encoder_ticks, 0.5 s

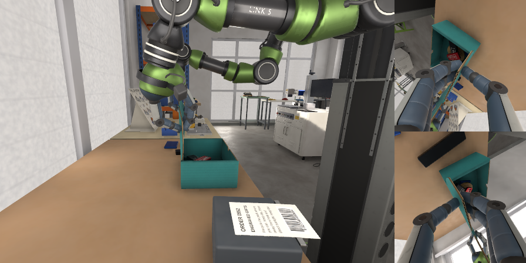R joints 24 11 97 15 -87 -159, 520 -317 189, -12 53 -84, -79 46 41, 0, tips 0 -9 145, 12 6 145, -12 10 147. L joints -16 37 56 12 -75 -157, 629 -26 189, -43 -33 -84, 90 -5 -44, 0, tips 0 9 145, 12 -5 145, -12 -11 147. Torso joints 808. Base. Camera 769 383 271, -39 -89 -22, -92 40 1
2320,2171,3151,2224,1054,244,0,0,-9,145,12,6,145,-12,10,147,1863,2473,2690,2188,1193,262,0,0,9,145,12,-5,145,-12,-11,147,808,0,0,2048

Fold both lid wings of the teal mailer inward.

2303,2048,3293,2120,1124,515,0,0,-1,142,12,2,144,-12,2,144,1860,2319,2936,2119,1199,513,0,0,1,142,12,-2,144,-12,-4,144,808,0,0,2048
